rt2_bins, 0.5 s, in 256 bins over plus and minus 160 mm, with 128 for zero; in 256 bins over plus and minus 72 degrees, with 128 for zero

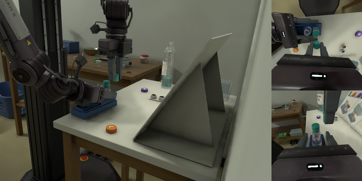R 262 -51 49, 6 95 -30, 100 -7 0, 62. L 296 -43 112, 0 0 -100, 12 99 0, 22. Base. Camera 691 -599 289, -47 83 -31, 86 51 5

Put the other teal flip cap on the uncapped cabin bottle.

0 128 129 135 128 128 128 111 128 128 128 128 128 128 255 128 128 128
